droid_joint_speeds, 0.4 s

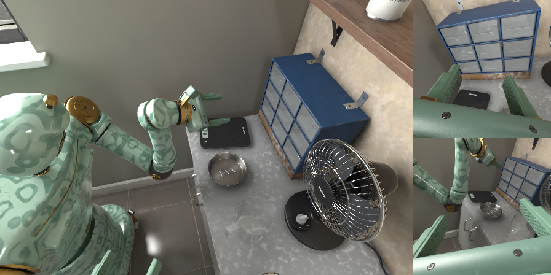R joints 53 36 22 143 -100 98 -58, 437 -174 967, 28 94 -17, 89 -20 41, 110. L joints 72 -12 -12 131 84 138 -77, 625 248 966, 85 43 -32, 28 -86 -42, 67. Torso joints 62. Camera 586 -260 1474, -1 62 -79, 100 1 0

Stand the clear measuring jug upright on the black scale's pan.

[0.00, 0.00, 0.00, 0.00, 0.00, 0.00, 0.00, 0.00, -0.26, 0.15, -0.47, -0.18, 0.41, -0.05, 1.01, 0.49, 0.000]
